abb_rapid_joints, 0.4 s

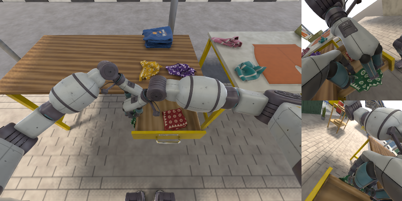R joints 82 35 -83 118 63 -53 -9, 503 93 810, 3 2 -100, 4 100 2, 0, tips 24 51 151, 30 71 155, 6 71 154. L joints 61 41 -47 108 79 -76 -45, 588 92 808, -3 3 -100, 4 100 3, 0, tips 22 -52 151, 31 -70 154, 6 -67 152. Torso joints 460. Base. Head 0 56. Camera 198 1 1406, 56 0 -83, 0 -100 0
T_ROB_R: MoveAbsJ [81.6,35.4,-83.2,118.1,63.5,-53.0,-8.5], vmax, fine, tool0;
T_ROB_R: g_MoveTo 0.0;
T_ROB_R: Set_thumb [24.2,50.8,151.4];
T_ROB_R: Set_index [30.3,71.2,154.7];
T_ROB_R: Set_middle [6.3,70.7,153.9];
T_ROB_L: MoveAbsJ [60.8,41.1,-47.4,107.9,79.4,-76.3,-44.6], vmax, fine, tool0;
T_ROB_L: g_MoveTo 0.0;
T_ROB_L: Set_thumb [21.8,-51.8,150.6];
T_ROB_L: Set_index [30.7,-69.8,154.4];
T_ROB_L: Set_middle [5.7,-67.2,152.4];
Set_torso [459.9];
Set_base [0.0,0.0,0.0];
Set_head [0.0,55.9];

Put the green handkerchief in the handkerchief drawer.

T_ROB_R: MoveAbsJ [78.8,41.4,-82.9,118.6,66.5,-47.2,-15.4], vmax, fine, tool0;
T_ROB_R: Set_thumb [25.0,70.9,143.3];
T_ROB_R: Set_index [29.3,53.4,147.6];
T_ROB_R: Set_middle [6.0,63.5,151.0];
T_ROB_L: MoveAbsJ [62.0,36.5,-51.0,106.4,73.6,-77.0,-41.0], vmax, fine, tool0;
T_ROB_L: Set_thumb [24.0,-70.7,142.6];
T_ROB_L: Set_index [28.9,-53.7,148.1];
T_ROB_L: Set_middle [6.1,-62.8,150.4];
Set_base [-0.1,-0.1,0.0];
